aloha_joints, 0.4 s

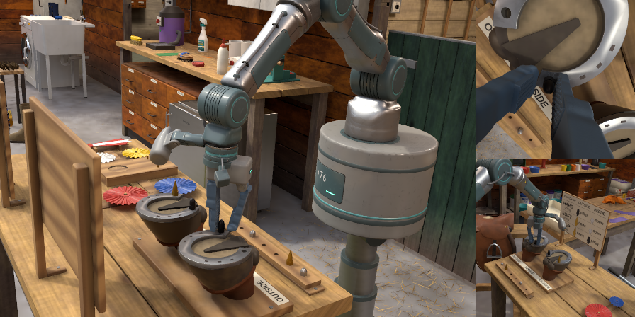R joints -27 52 75 -1 53 154, 632 298 137, 0 -1 -100, 80 -60 1, 22. Torso joints 341. Base. Camera 1004 1180 622, -40 -85 -34, -91 40 5
[-0.464, 0.913, 1.307, -0.014, 0.921, 2.686, 0.25, 0.341, 0.000, 0.000, 0.000]

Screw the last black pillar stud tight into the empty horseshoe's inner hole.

[-0.457, 0.920, 1.295, 0.000, 0.925, 2.433, 0.25, 0.341, 0.000, 0.000, 0.000]
